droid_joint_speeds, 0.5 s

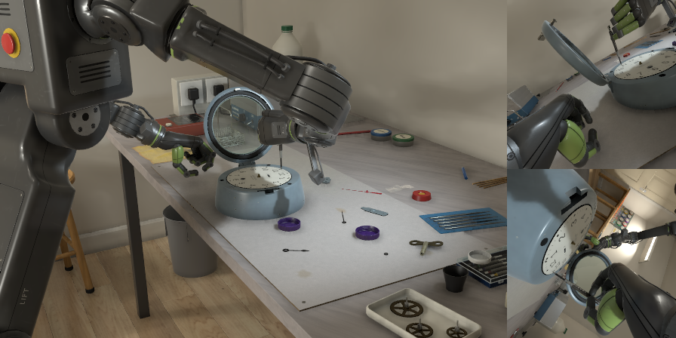R joints 38 58 -69 91 -14 34 -22, 501 -160 153, 85 50 -19, -52 85 -8, 0, tips 17 36 106, 19 52 108, 7 45 63, -10 43 56, -22 42 51. L joints 47 40 -94 98 -12 -25 89, 448 44 25, 16 -34 -93, -83 47 -31, 3, tips 17 -34 107, 18 -60 107, 6 -43 74, -10 -40 66, -21 -39 59. Torso joints 473. Base. Camera -638 -989 554, 74 59 -33, 61 -79 -4

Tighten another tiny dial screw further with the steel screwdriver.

[-0.03, 0.05, -0.01, 0.22, 0.02, -0.40, 0.10, 1.00, 0.000, 0.000, 0.000, 0.000, 0.000, 0.000, 0.000, 0.000, 0.000, 0.000, 0.000, 0.000, 0.000, 0.000, 0.000, 0.00, 0.00, 0.00, 0.00, 0.00, 0.00, 0.00, 0.97, 0.000, 0.000, 0.000, 0.000, 0.000, 0.000, 0.000, 0.000, 0.000, 0.000, 0.000, 0.000, 0.000, 0.000, 0.000, 0.000, 0.000, 0.000, 0.000]
